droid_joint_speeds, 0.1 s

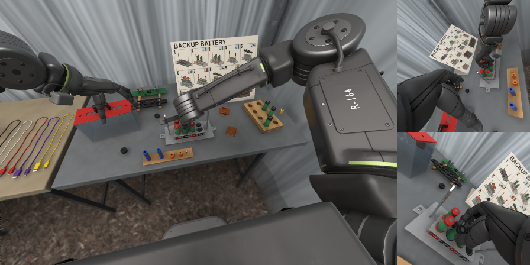R joints 110 21 -121 114 57 -65 106, 501 -26 77, 0 1 -100, 100 0 0, 17, tips 13 23 104, 20 52 105, 5 53 105, -9 36 47, -18 35 43. L joints 134 59 -122 121 103 -49 14, 462 160 227, 0 0 -100, -71 70 0, 81, tips 13 10 103, 18 -89 104, 3 -90 105, -11 -90 102, -24 -88 86. Torso joints 626. Base. Camera 127 -13 508, 59 -12 -80, -19 -98 0

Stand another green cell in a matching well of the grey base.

[0.00, 0.00, 0.00, 0.00, 0.00, 0.00, 0.00, 0.74, 0.000, -0.015, 0.001, 0.001, 0.010, 0.001, 0.000, 0.010, 0.000, 0.000, 0.000, 0.000, 0.000, 0.000, 0.000, 0.00, 0.00, 0.00, 0.00, 0.00, 0.00, 0.00, 0.00, 0.000, 0.000, 0.000, 0.000, 0.000, 0.000, 0.000, 0.000, 0.000, 0.000, 0.000, 0.000, 0.000, 0.000, 0.000, 0.000, 0.000, 0.000, 0.00]
